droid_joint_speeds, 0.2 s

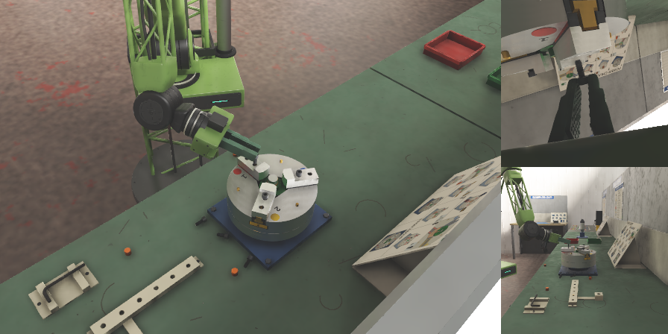R joints 5 26 133 106 65 22, 725 147 165, 47 83 -30, -87 49 0, 12. Torso joints 567. Base. Camera 1393 -28 838, -68 16 -72, 20 98 2

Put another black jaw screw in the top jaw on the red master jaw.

[0.00, 0.04, 0.02, 0.02, 0.02, -0.06, 1.00, 0.000, 0.000, 0.000, 0.00]
